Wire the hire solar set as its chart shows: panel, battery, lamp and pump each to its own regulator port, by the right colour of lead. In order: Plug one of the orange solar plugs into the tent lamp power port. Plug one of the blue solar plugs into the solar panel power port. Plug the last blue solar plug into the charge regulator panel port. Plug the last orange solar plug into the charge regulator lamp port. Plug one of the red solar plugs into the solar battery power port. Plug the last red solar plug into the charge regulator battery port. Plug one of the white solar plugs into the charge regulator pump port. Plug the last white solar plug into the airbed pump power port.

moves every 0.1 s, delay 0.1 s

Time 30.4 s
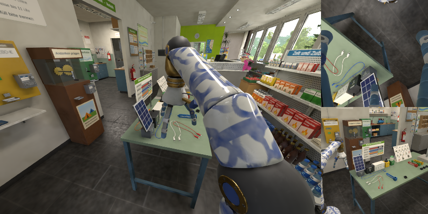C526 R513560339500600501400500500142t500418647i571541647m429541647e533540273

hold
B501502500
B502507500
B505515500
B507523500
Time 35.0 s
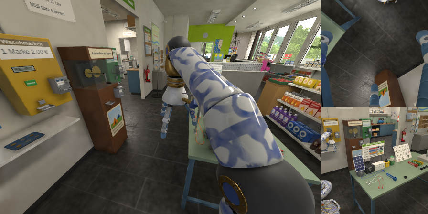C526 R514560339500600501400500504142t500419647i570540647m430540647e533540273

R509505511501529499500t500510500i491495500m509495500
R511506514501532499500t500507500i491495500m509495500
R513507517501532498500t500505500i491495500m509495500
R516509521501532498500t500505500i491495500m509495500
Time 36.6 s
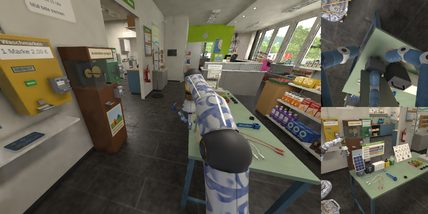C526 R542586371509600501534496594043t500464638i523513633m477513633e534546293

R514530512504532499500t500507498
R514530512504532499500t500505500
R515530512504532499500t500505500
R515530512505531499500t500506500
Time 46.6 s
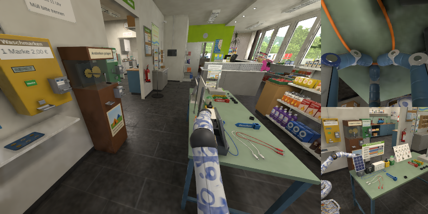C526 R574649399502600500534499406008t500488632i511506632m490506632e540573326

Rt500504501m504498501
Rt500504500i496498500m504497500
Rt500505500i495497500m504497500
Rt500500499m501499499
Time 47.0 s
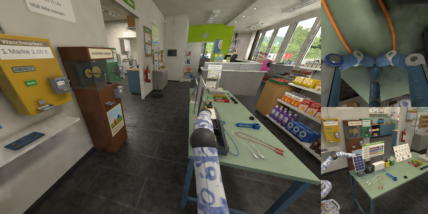C526 R574648399502600500534499406002t500491633i508505633m493505633e540573327

Rt500502499i497498498m503498498
Rt500505496i493496495m507496495
Rt500508495i491495493m511494493
Rt500508495i489494492m511493492
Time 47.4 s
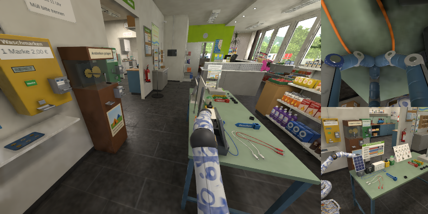C526 R575648399502600500534499406001t500492633i507504633m492504633e540573326

Rt500508495
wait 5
R499499500
R499493499
R498483496
R496477493m511494492
R495480493
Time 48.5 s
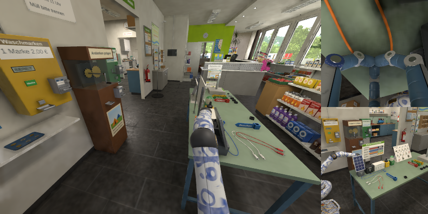C526 R574645398502600500534499406000t500492633i507504633m493504633e540571325

R496486494
R498492497
hold
R500500500
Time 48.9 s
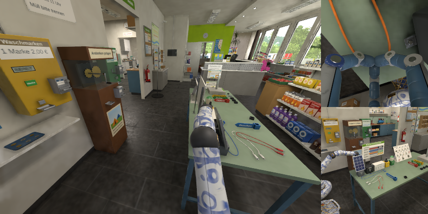C526 R572638396502600500534499406000t500492633i507504633m493504633e538568322

hold
R500500499500499500500
R500498499500492500500
R499495498500484499500
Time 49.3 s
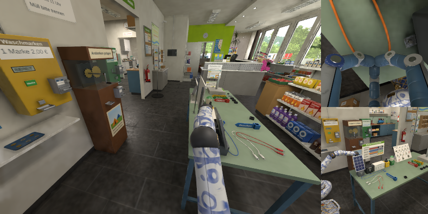C526 R572638396502600500536499407000t500492633i507504633m493504633e538568322

R498491496501474498500
R497488494501467498500
R497486493500464498500
R497484494499463498500
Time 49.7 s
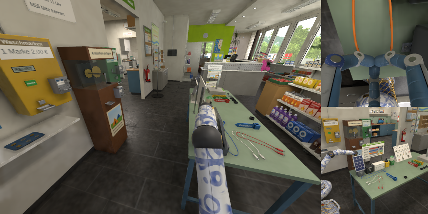C526 R571634394504600502570498429000t500492633i507504633m492504633e538564319

R497480493499463497500
R497478493499464497500
R497478494499464497500
R498479495499464497500
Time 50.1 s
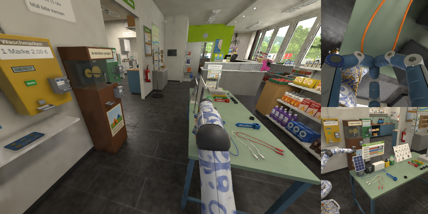C526 R570626391508600504597493477000t500492633i507504633m492504633e539559313

R497478495498463497500
R497477496498463496500
R498478497498464496500
R498478497497464496500
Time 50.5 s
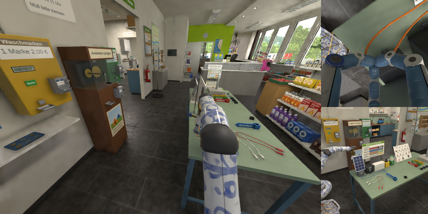C526 R569616389511599507594488532000t500492633i507504633m492504633e540555308

R498478497497464496500
R498477497497464495500
R498477498497464495500i490494492
R498477499496464495500
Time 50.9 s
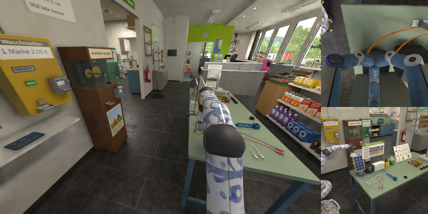C526 R568606388513599509562485577000t500492633i507504633m492504633e541552304

R499478498496464495500
R498478498496464494500
R498479498496464494500
R498481498495465494500
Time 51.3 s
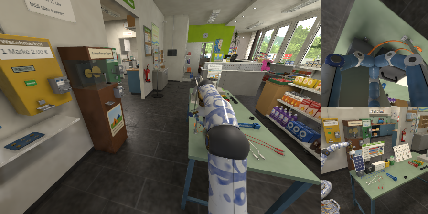C526 R568596387516598511512487598000t500492633i507504633m492504633e542551302

R499484498496471495500
R499487499497480496500
R499490499499489498500
R499493500
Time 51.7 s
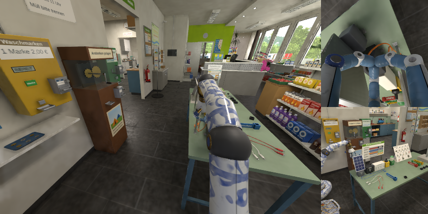C526 R567590387519597513473492596000t500492633i507504633m492504633e542551302

R500496499
R500499500
hold
hold
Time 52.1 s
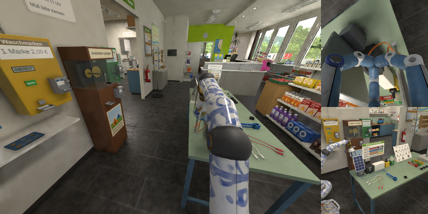C526 R567588387518597513472492596000t500492633i507504633m492504633e542551302

hold
R500499500
R500497500
R500493500e499493501
